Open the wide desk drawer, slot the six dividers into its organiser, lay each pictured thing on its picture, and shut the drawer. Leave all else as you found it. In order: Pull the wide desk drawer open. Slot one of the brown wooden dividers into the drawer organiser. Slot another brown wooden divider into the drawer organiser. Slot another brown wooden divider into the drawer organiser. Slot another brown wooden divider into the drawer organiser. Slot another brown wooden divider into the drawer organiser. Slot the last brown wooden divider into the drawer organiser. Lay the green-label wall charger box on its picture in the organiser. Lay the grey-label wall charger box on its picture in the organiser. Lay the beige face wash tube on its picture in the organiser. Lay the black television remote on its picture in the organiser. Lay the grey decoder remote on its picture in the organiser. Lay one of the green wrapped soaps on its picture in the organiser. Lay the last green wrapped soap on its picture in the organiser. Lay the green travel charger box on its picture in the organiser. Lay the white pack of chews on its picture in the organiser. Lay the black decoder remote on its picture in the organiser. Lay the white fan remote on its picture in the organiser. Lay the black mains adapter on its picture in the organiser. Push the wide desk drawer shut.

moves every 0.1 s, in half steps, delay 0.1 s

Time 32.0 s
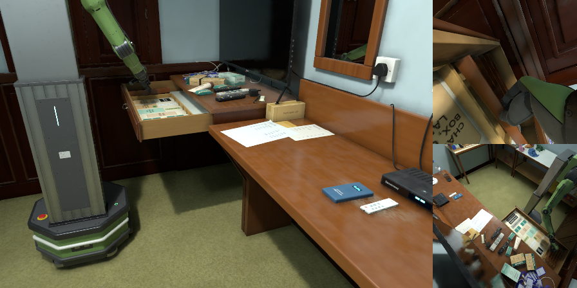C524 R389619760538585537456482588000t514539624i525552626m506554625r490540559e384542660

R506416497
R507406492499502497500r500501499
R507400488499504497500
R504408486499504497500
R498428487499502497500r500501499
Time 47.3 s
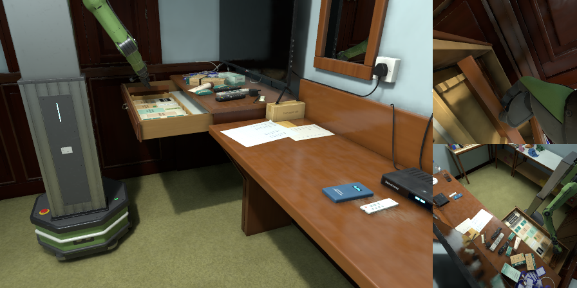C524 R387613767533585540454477586000t515538624i524552624m506553624r490541557e390538664

R505412503
R503428502
R501448503500500500500r499501499
R499474502
hold
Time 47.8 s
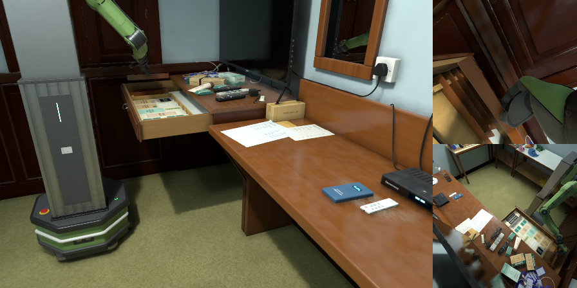C524 R387595767533585541454477586000t515538624i524552624m506553624r490542556e400531662

R499500502500500500500
hold
hold
R492496502494500490500
R482494503492500479500
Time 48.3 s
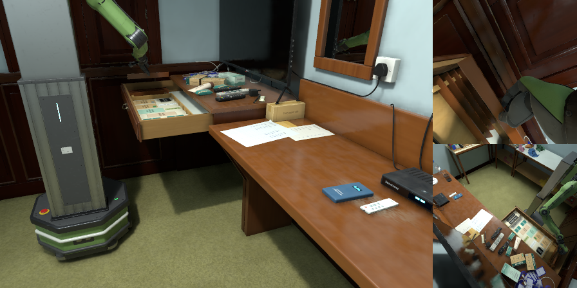C524 R387594768534585541455477586000t515538624i524552624m506553624r489543556e401530662

R477492503488498477500
R480492502489498480500
R488494500
R496498500498500496500
Rt500515495i498494498m500493496
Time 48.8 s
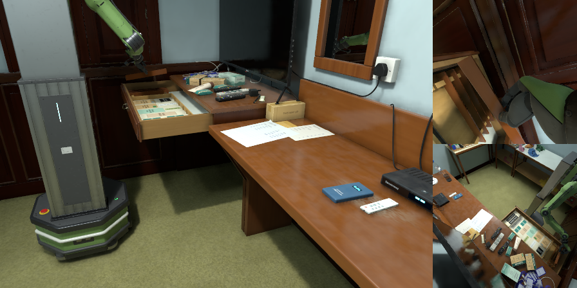C524 R384592768547581535451491587000t515538624i524552624m506553624r489543556e396534664

hold
hold
B496500499
B488500499
B478500497
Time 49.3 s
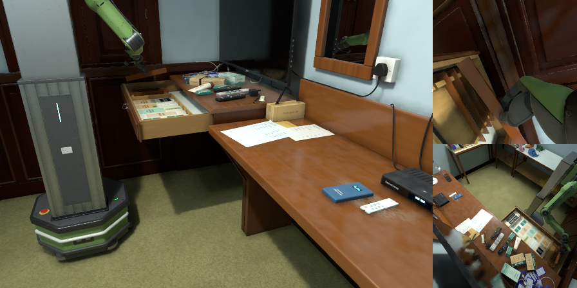C524 R384593768547581534451492587000t515538624i523552625m506552624r489543556e396534664

B469500496
B461500495
B454500495
B447500493
B441500492
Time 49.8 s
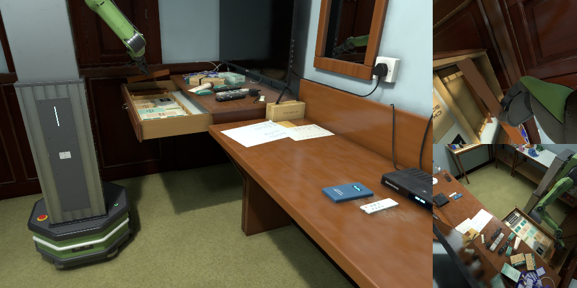C524 R391593751548581533453492588000t515538624i523552625m506552624r489543556e402534647

B435501491
B431501491
B429501492
B428500493
B427500492
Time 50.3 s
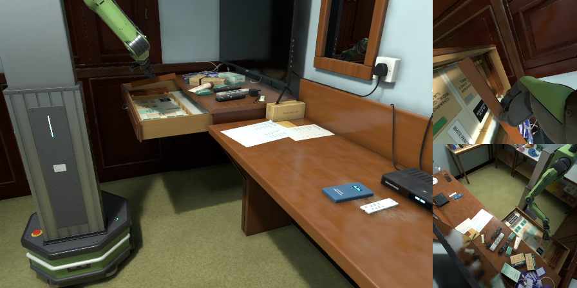C524 R407592716548581532455491589000t515538624i523552625m506552624r489543556e414534612

B427501491
B429501489
B432501491
B436500494
B441500494
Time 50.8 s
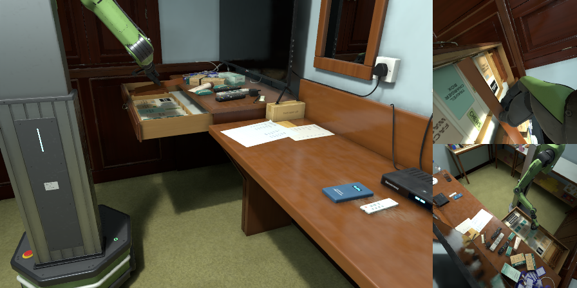C524 R422592677549581531458491590000t515538624i523552625m506552624r489543556e426534573

B447500493
B454500493
B462500495
B470500496
B479500496
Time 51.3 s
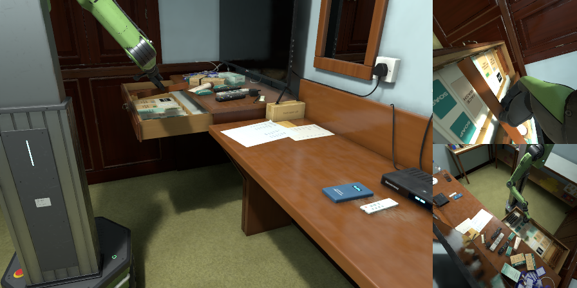C524 R431592650550581530460491591000t515538624i523552625m506552624r489543556e433534546

B487500498
hold
hold
hold
hold
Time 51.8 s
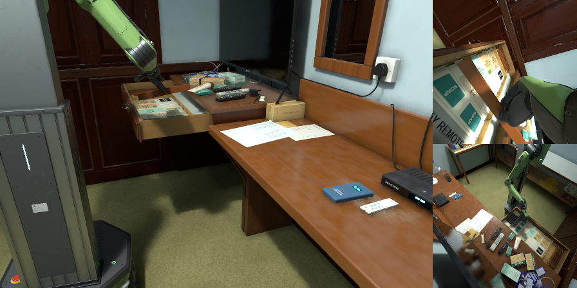C524 R434593644550581529461491592000t515538624i523552625m506552624r489543556e435534539

hold
hold
hold
Rt499515494i499495498m499494497
hold
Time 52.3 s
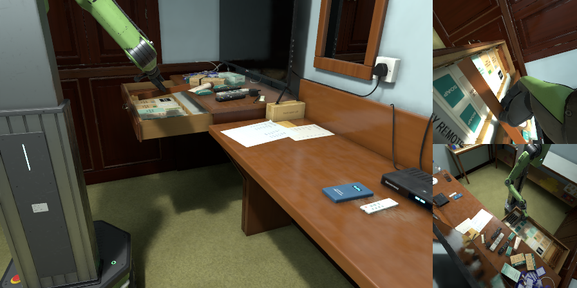C524 R434592644550581529461491592000t515538624i523552625m506552624r489543556e435534539

hold
R499522502500498500500
R496546502501496503500
R496566502504494505500
R497572501505494507500
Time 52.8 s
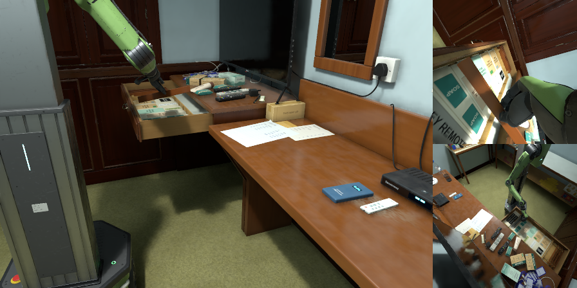C524 R433597644549582530460491591000t514538624i523552625m506552624r489543556e432536540

R498570499507496509500
R499560497507498509500
R501548498505500507500
R501536498503500506500
R500518500502500504500
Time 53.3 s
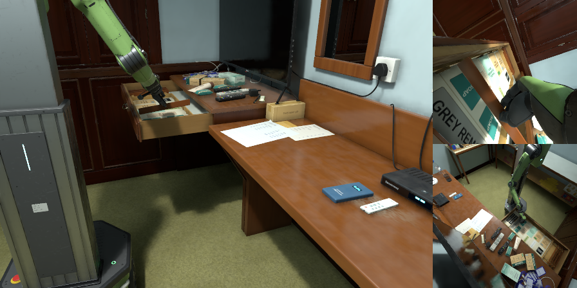C524 R433614644543583535458484589000t514538624i523552625m506552624r489543556e424541543

R501506498
hold
hold
hold
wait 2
R500500500498500499500
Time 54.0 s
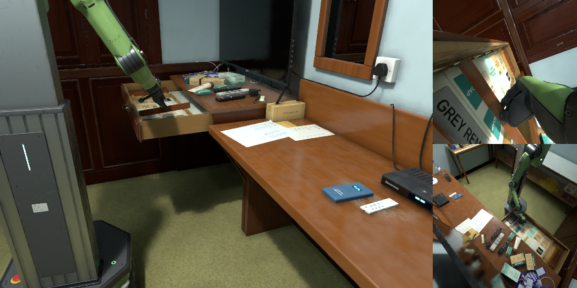C524 R433616644542583536458482589000t514538624i523552625m506552624r489543556e423541544

R500502496497502498500
R500504496497502498500
R499508497
R498510499
R497512501500500500500
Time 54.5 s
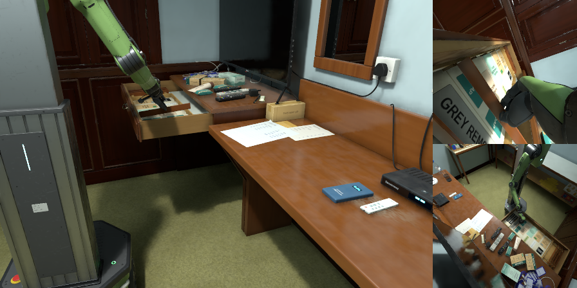C524 R433618644543584534459484590000t514538624i523552625m506552624r489543556e423542544

R498512499
R498512499
R498512499498500499500
R498512499
R500510500
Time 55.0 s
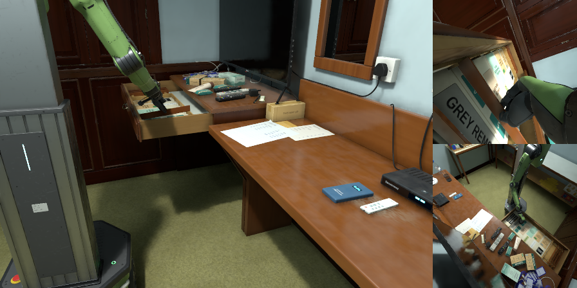C524 R433621643543584533459485590000t514538624i523552625m506552624r489543556e420543546

R500510500
R499510502
R500512500
R500512500
R500512500
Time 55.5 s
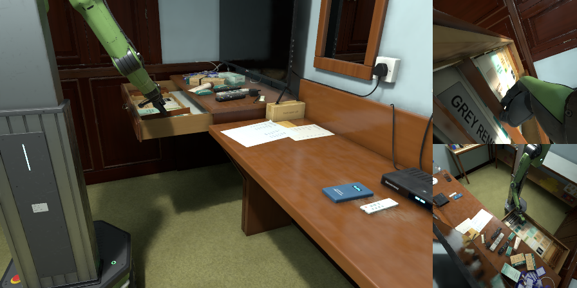C524 R433624643543584533459485590000t514538624i523552625m506552624r489543556e419543547

R500512500
R502512501
R502510501
R500510500
R500510500
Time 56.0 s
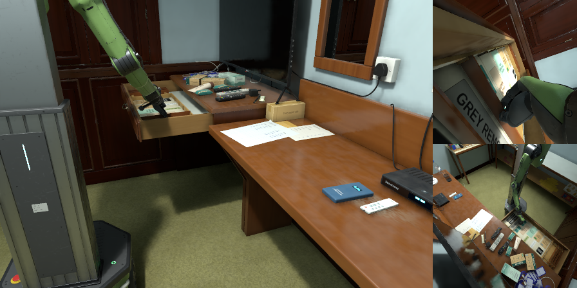C524 R433627643543584533459485590000t514538624i523552625m506553624r489543556e417543550

R499506502
R500504500498500499500m500492496
hold
hold
R500500500
hold
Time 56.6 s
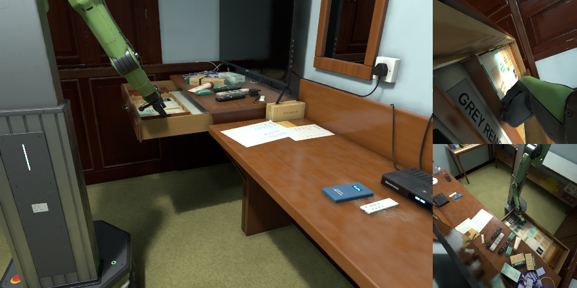C524 R433628644544584533459486590000t513538624i523552625m507553624r489543556e416543551

hold
hold
Rt502514495
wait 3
Rt501512496i499496499m499494497
Rt500504499i500499500m499498499
Rt500499500i500501500m500501500
Rt500498500i500502500m500502500
Rt500497500i500503500m501503500
Rt500497500i500504500m500503500
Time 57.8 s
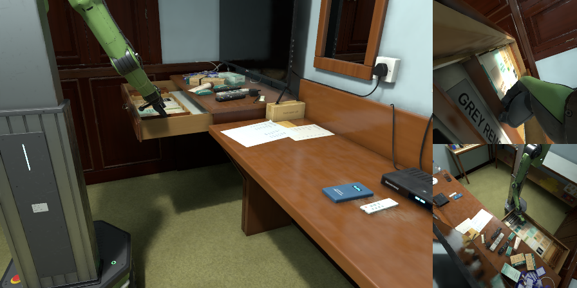C524 R433628644544584533459486590003t514536624i523554625m507554624r489543556e416543551

Ri500504500m500504500r500500501
Rt501499500i500504500m500504500r500499505
R500498500t501499500r501497506
R500486500m500502501r501498507
R500474500m499501501r500499505
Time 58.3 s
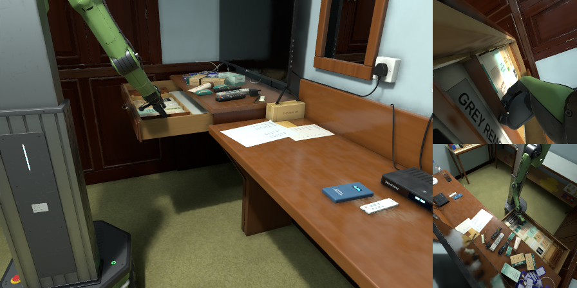C524 R433628644544584533459486590011t514534624i523560625m507560624r490541560e416543551

R500456500i501501500r500500504
R500442500
R489430507501502503500
R477424516502502504500
R456428532505504507500
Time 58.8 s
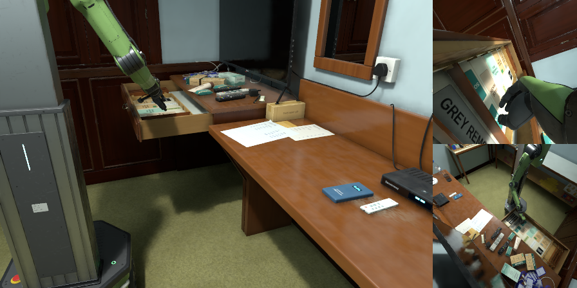C524 R432614645543584533460485590013t514533624i524561625m506561625r490540566e424541543

R438436543505506512500
R428442548505506515500
R430442545505506512500
R443452534503504511500
R461464523502504508500
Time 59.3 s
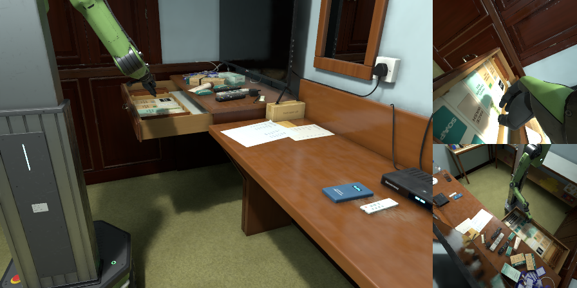C524 R417599654537586534465478591013t514533624i524561625m506561625r490540566e420542546

R480482511
hold
R498500499502500501500
hold
hold
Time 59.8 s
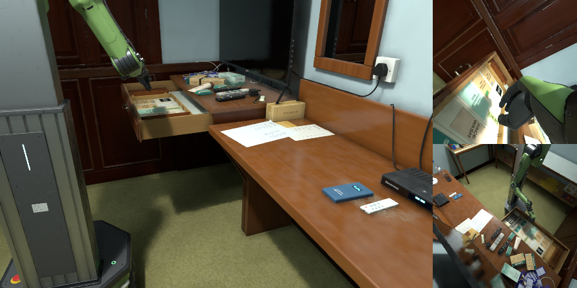C524 R412594657534588535468476592013t514533624i524561625m506561625r490540566e418543548

hold
B506500494
B518500481
R501500503 B533499466
R501504505 B546498454
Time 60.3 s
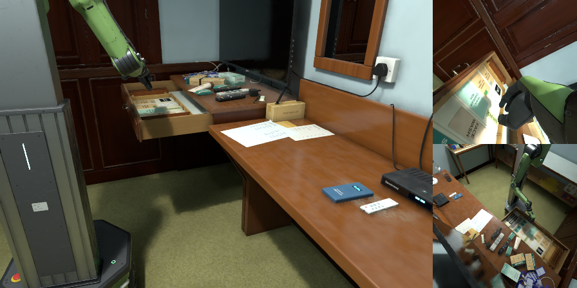C524 R414593658534587535470475592013t514533624i524561625m506561625r490540566e418543549

B555497445
R501504503 B561497439
B564496436
B562496437
B557497442
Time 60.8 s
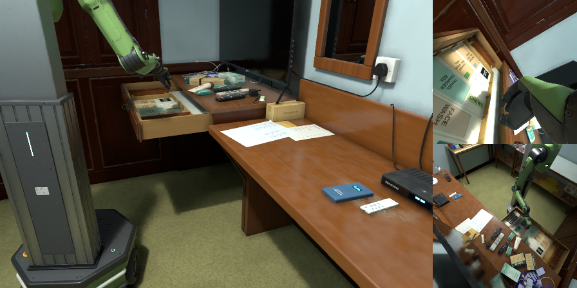C524 R440594670540587527489476596013t514533624i524561625m506561625r490540566e422543562

B549498452
B538498462
B525499474
R498496496 B512500491
R497496498 B508500508
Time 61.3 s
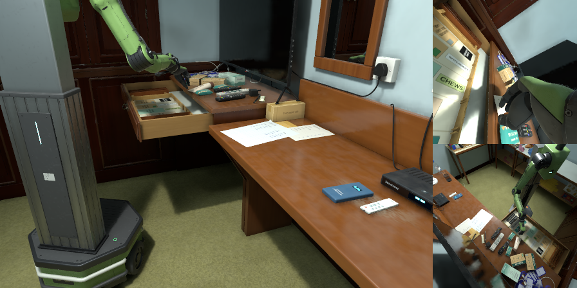C524 R462594675544588519505476597013t514533624i524561625m506561625r490540566e426543571

B515500522
R498498503 B529501537
B541502552
R499506513498500499500 B550503564
B555503570
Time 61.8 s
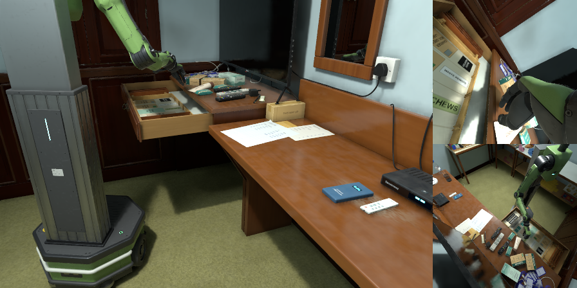C524 R451593696542587524496475597013t514533624i524561625m506561625r490540566e426543590

B558504574
R497496498 B559504576
B557504573
B552503565
B544502555
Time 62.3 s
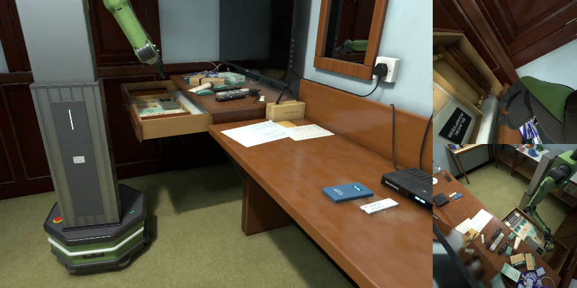C524 R412594750535588534470476592013t514533624i524561625m506561625r490540566e415543641

R501498494 B533502542
B521501528
R504496493 B509501511
R506498494
hold
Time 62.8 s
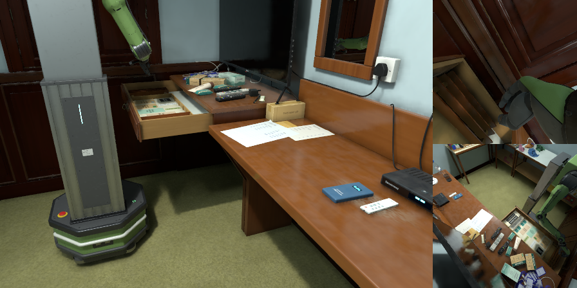C524 R387594774530588538458476588013t514533624i524561625m506561625r490540566e405543665

hold
hold
hold
R496528500500498500500 B500500500
R492556498499496502500
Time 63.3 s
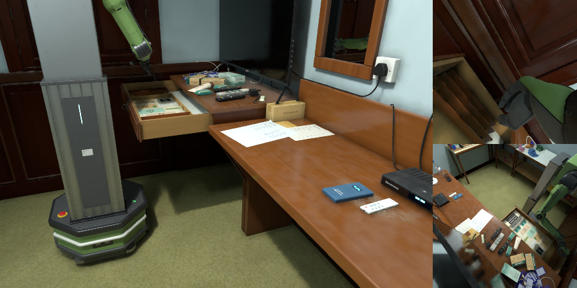C524 R388594773530587538458476588013t514533624i524561625m506561625r490540566e406543664

R489568496
R488558497497498501500
R492534498
hold
R499500497
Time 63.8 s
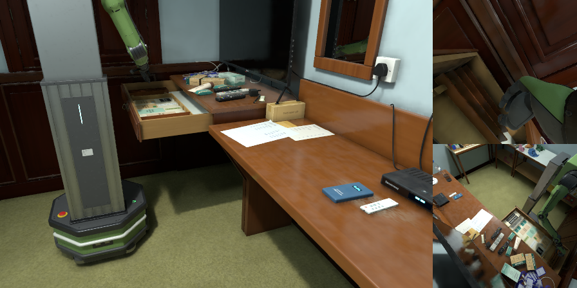C524 R386607772528588537457477587013t514533624i524561625m506561625r490540566e399545666

R499500497500500500500
hold
hold
R499520502
R496542502501498503500
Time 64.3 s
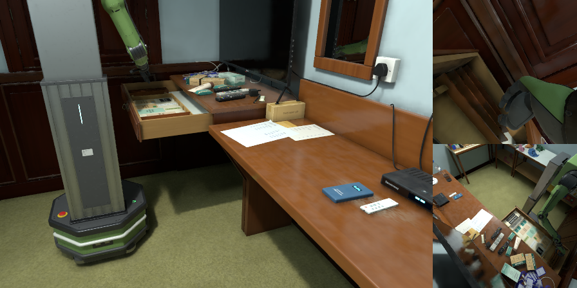C524 R386608772528588538456477587013t514533624i524561625m506561625r490540566e398546666

R494556503
R494558503
R495552501500498500500
R496540500
R498528499
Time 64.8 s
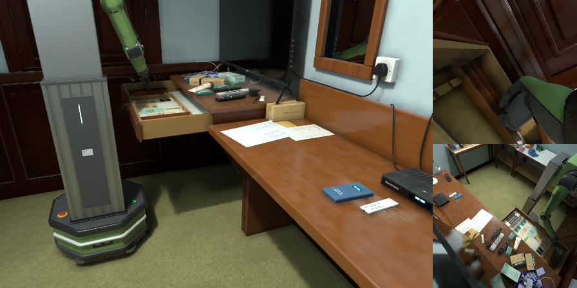C524 R384621773527588538456476586013t514533624i524561625m506561625r490540566e392546671

R501522498
R500518500
R500516500
hold
hold
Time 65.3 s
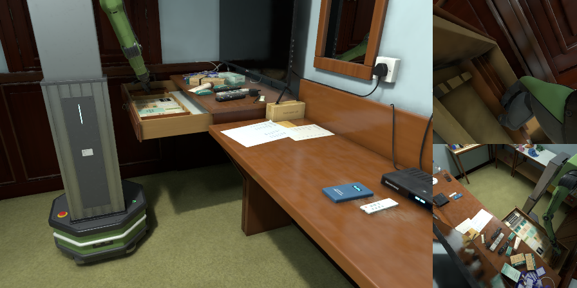C524 R384626773527588538455476586013t514533624i524561625m506561625r490540566e389545676

R498500499
Rt501504501i500496500m500495500
R499500502
Rt500504500i500495500m500495500
Rt500506500i500495500m500495500
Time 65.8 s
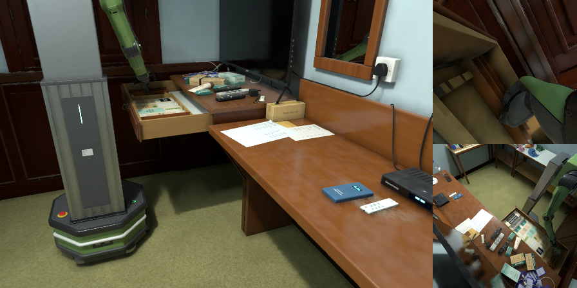C524 R384627773527588538455476586005t515537625i524557625m506556625r490540566e388545676

Ri500495500m500495500
Rt500501500m500499500
Rt501507497i498497499m500497498r500500499
Rt502514494i498495497m500494496r500500497
Rt502518492i498493496m499492495
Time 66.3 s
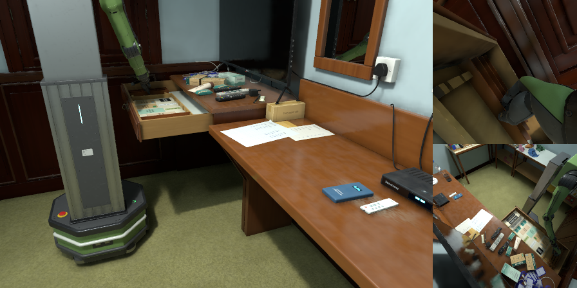C524 R384627773527588538455476586001t515538625i524554626m506554626r490540565e388545676

Rr500500497
Rt502517494i498492497m499492496r500500497
Rt502516494
Rr500500497
hold
Rr500501497
R500494500
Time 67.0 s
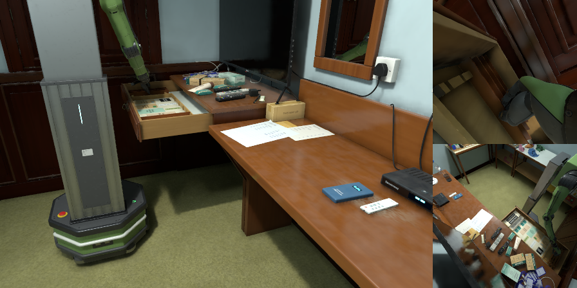C524 R384627773527588538455476586000t515540624i524554625m506553625r490540559e388545676

R500484500
R500474500r500501499
R498466499
R498456499
R498446499t501516494r500501499
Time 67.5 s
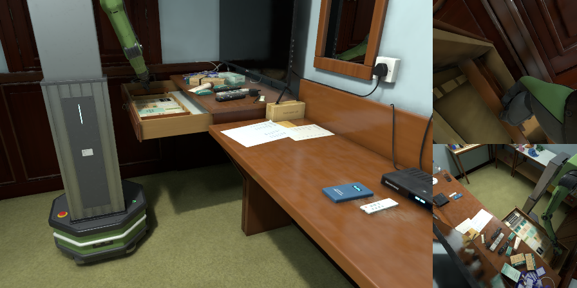C524 R384621773527588538455476586000t515540624i524554625m506553625r490542557e392546671

R504434498501500498500
R509426493499500497500
R516422484498502496500
R523420472496504495500
R524422459494504494500
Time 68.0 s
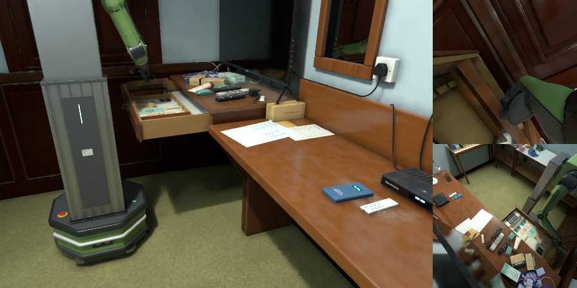C524 R386605771529588538456477587000t515540624i524554625m506553625r490543556e400545665

R518426446494504494500
R510438443494502494500
R502454453494500494500
R498472468
hold
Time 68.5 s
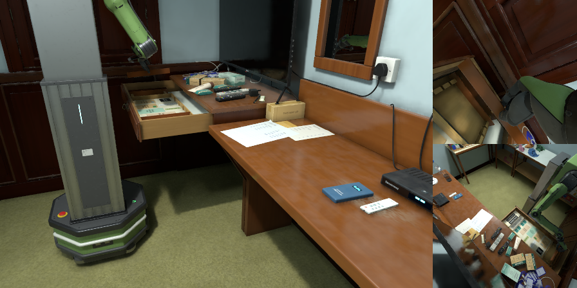C524 R390587757534588532457485589000t515540624i524554625m506553625r490543556e416540654

hold
hold
R500500500
hold
B495500499
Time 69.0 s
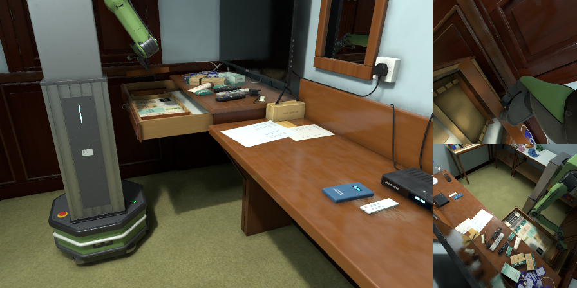C524 R390586756534588532457485589000t515540624i524554625m506553625r490543556e416540654

B486500498
B475500497
R501496494500500500500 B465500496
B455500495
B447500494
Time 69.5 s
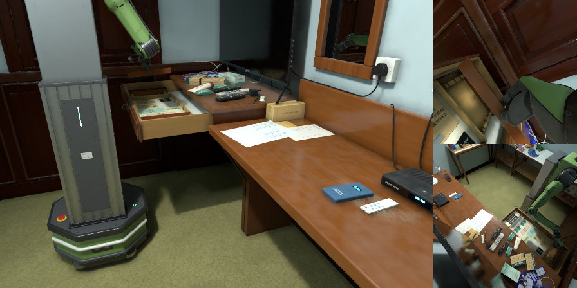C524 R395587745535588531458485589000t515540624i524554625m506553625r490543556e419540645

B441500493
B435500492
B432501491
B429501491
B429501492
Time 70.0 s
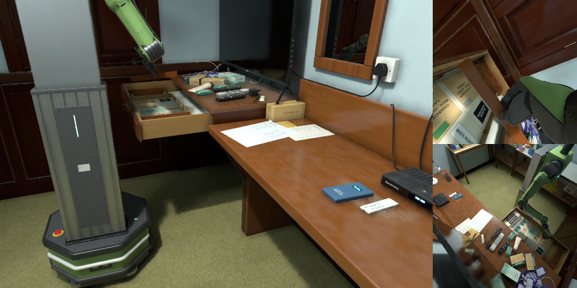C524 R410586713536588530460485591000t515540624i524554625m506553625r490543556e430540613

R500500500 B429500493
B432500492
B437500492
B443501492
B450500493
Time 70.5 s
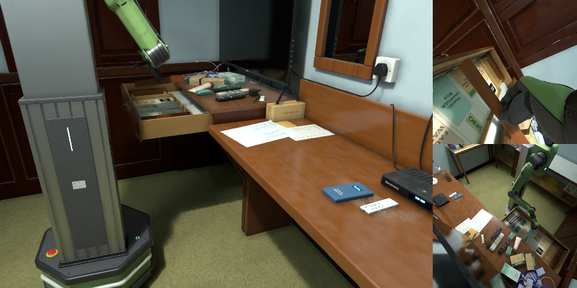C524 R423586677537588529463485592000t515540624i524554625m506553625r490543556e442540577

B459500496
B468500497
B478500496
B488500498
hold
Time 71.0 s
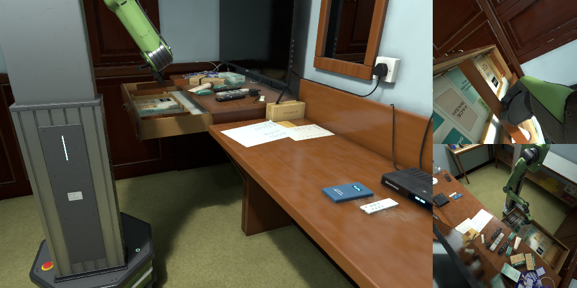C524 R430586659537588529464485592000t515540624i524554625m506553625r490543556e448540556

hold
hold
hold
hold
R496526502501496498500
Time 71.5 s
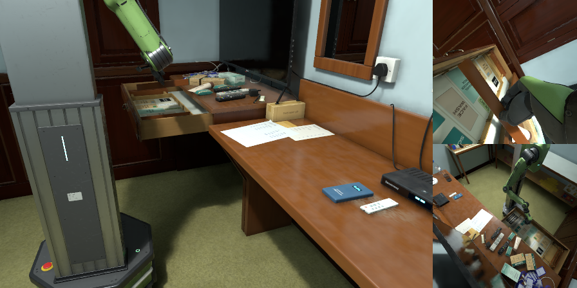C524 R430587659537588529464485592000t515540624i524554625m506553625r490543556e448540555

R491556507501490498500
R484582507501486498500
R482594503503486499500
R484594500503490502500
R492582498
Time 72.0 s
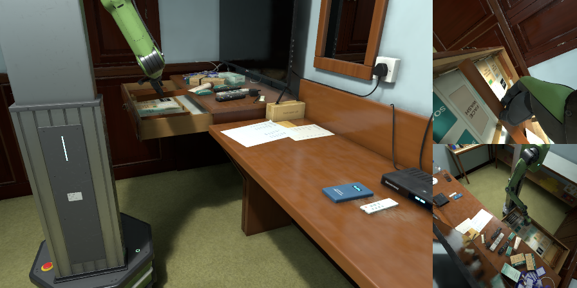C524 R427604660535587533456484588000t515540624i524554625m506553625r490543556e440544555

R498566499502498504500
R500550500
R501528498
hold
R498500499t500516494
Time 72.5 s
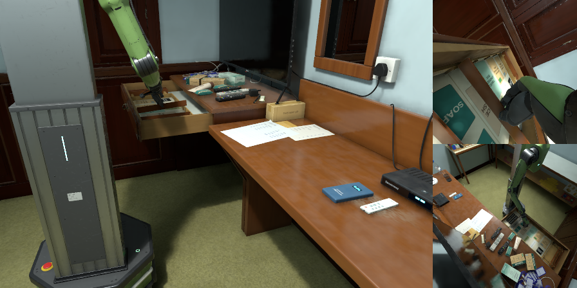C524 R427618660533588535455482587000t515540624i524554625m506553625r490543556e433547558

hold
hold
hold
R501500498497502501500
R501502498494504499500
R502504501
